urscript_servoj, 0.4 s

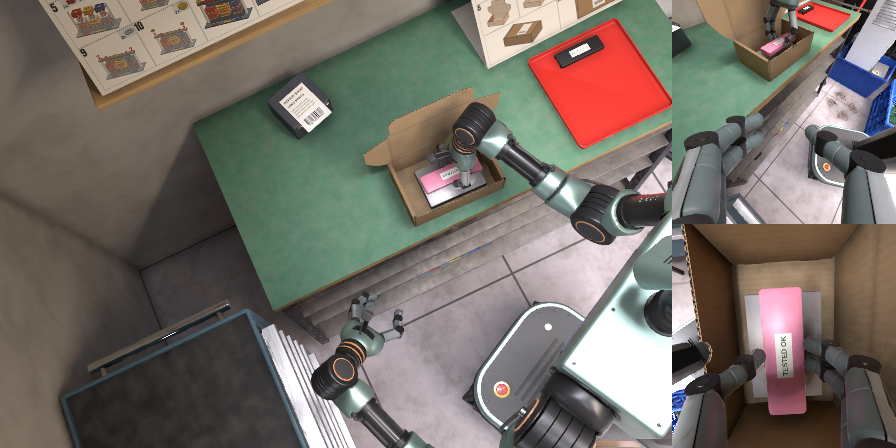R joints 21 -6 83 5 -98 31, 549 -156 879, 9 18 -98, 88 -47 -1, 40, tips 0 -29 145, 12 28 146, -12 29 146. L joints 3 31 103 80 -87 21, 460 207 976, 13 -75 -64, -98 -17 0, 46, tips 0 32 145, 12 -30 147, -12 -31 147. Torso joints 801. Base. Camera 209 355 2571, 27 -14 -95, -77 -62 -13
servoj([0.3625, -0.0997, 1.4506, 0.0880, -1.7143, 0.5418]) # right
rq_move(174) # right
set_thumb([0.000, -0.029, 0.145]) # right
set_index([0.012, 0.028, 0.146]) # right
set_middle([-0.012, 0.029, 0.146]) # right
servoj([0.0515, 0.5465, 1.7912, 1.3891, -1.5102, 0.3712]) # left
rq_move(163) # left
set_thumb([0.000, 0.032, 0.145]) # left
set_index([0.012, -0.030, 0.147]) # left
set_middle([-0.012, -0.031, 0.147]) # left
set_torso([0.801])
set_base([0.000, 0.000, 0.0000])

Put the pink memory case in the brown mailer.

servoj([0.3511, -0.0966, 1.4146, 0.0904, -1.6616, 0.5349]) # right
rq_move(204) # right
set_thumb([0.000, -0.018, 0.143]) # right
set_index([0.012, 0.020, 0.144]) # right
set_middle([-0.012, 0.021, 0.145]) # right
rq_move(162) # left
set_index([0.012, -0.031, 0.147]) # left
set_base([0.000, 0.000, -0.0003])
